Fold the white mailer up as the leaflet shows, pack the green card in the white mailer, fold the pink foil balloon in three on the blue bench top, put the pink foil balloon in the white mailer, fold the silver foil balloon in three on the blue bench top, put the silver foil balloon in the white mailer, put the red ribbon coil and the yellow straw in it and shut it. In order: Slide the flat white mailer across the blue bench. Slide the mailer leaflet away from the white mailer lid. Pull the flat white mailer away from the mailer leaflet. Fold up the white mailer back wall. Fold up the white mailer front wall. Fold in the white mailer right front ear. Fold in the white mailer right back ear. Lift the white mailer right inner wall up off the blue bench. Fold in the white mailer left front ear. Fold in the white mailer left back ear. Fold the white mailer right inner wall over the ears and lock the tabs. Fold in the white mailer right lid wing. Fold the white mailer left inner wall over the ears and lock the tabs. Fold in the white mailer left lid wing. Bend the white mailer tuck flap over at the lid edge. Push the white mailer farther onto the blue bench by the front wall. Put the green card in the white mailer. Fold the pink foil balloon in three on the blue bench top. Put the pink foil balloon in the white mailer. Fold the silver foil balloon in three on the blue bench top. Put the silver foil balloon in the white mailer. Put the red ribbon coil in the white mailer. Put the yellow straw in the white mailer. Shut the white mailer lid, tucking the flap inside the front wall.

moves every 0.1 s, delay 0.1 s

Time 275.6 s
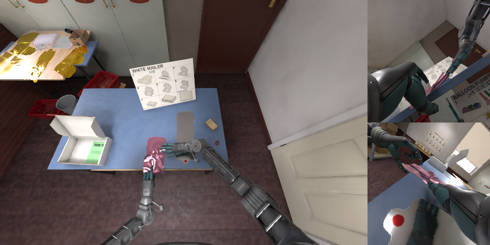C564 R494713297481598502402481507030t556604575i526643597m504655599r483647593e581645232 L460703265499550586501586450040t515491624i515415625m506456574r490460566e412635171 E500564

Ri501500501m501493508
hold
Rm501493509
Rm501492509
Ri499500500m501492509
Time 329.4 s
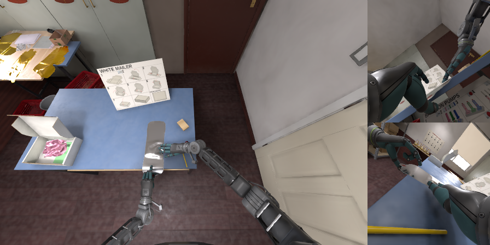C564 R491713296481598503402481510030t556604575i527643597m505655600r483644598e581644233 L458703266498550586501587450037t515489624i515417625m506457574r490460566e413635171 E500564

Rm500495506 Lt500497500i500505500
Ri500499501 Lt500497500i500505500
Rr500500501 Lt500497500i500505500
Rm500494506 Lt500496500i500505500
Ri500500501r499500501 Lt500496500i500505500
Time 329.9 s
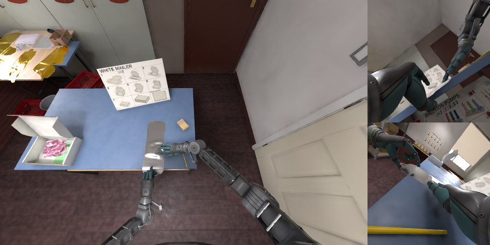C564 R491713296481598503402481510030t556604575i527643597m504655601r483644598e581644233 L458703266498550587501587450028t515484624i515425625m506457574r490460566e413635171 E500564

Rm500494507 Lt500496500i500505500
R502503498m500494507 Lt500496500i500505500
Ri501500500r500501498 Lt500496500i500505500
Ri500501498 Lt500496500i500505500
Rr500502497 Lt500496500i500506500
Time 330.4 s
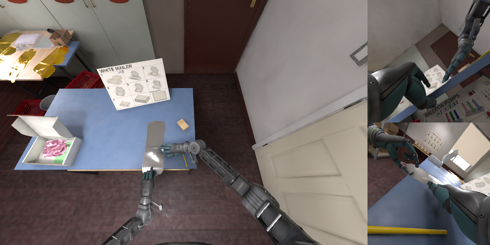C564 R491713296481598503402481510030t556604575i527644597m504655601r482645598e581644232 L458703266498550587501587450019t515478624i515432626m506457574r490460566e413635171 E500564

Rm500493508r500501498 Lt500496500i500506500
Ri500501498 Lt500495500i501506500
Rr500501497 Lt500495500i501506500
Rm500493507 Lt500495500i501506500
Rr500502495 Lt499495500i500506500
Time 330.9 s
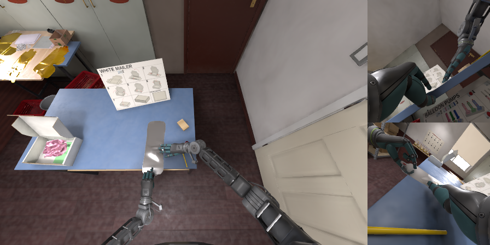C564 R491713296480598503402480510029t556604575i527643598m504654602r482644599e581644232 L458703266498550587501587450008t515471624i516441626m506457574r490460566e413635171 E500564

Ri500502496r500503495 Lt499495500i500506500
Ri500502495r500503495 Lt500495500i501506499
Rr500500501 Lt500495500i501507498
Ri500503495 Lt500495500i501507498
Ri500500501m501492508 Lt500495500i500504499
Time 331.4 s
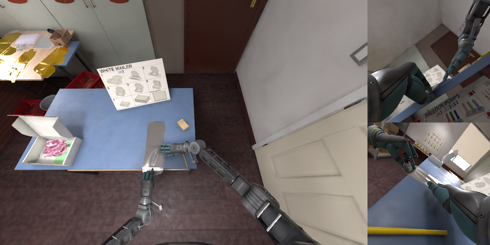C564 R491713296481598503402480510030t556604575i527644596m504654601r482647594e581644232 L458703266498550587501587450000t515464625i517447626m506457574r490460566e413635170 E500564

Lt500494500i500501500
Lt500493500
Lt500492499
Rm501492509 Lt500492499
Lt501494498i501508498
